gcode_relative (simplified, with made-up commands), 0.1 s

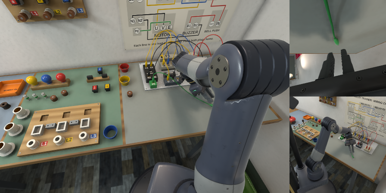R 469 17 55, -9 -76 -65, 99 -12 1, 18. Base. Head 20 52. Camera 12 180 545, 58 21 -79, 34 -94 0

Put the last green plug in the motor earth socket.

G91 G1 X-0.2 Y-6.0 Z-7.4 A0.0 B0.0 C-0.5 S14.7
